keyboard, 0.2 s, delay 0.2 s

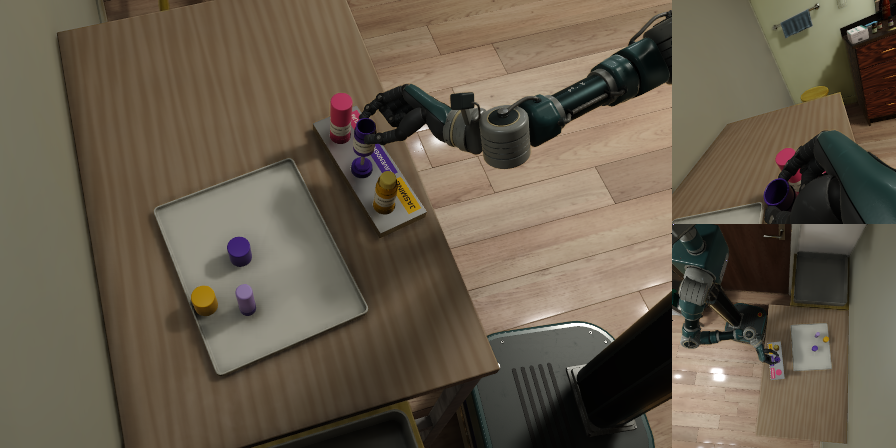R 74 932 662, -85 50 -14, -16 0 99, 16, tips 15 25 124, 15 68 125, 6 45 64, -10 43 57, -22 41 52. Camera 1896, 2 89 46, 100 -2 0

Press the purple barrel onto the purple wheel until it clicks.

> f8 s1 x15
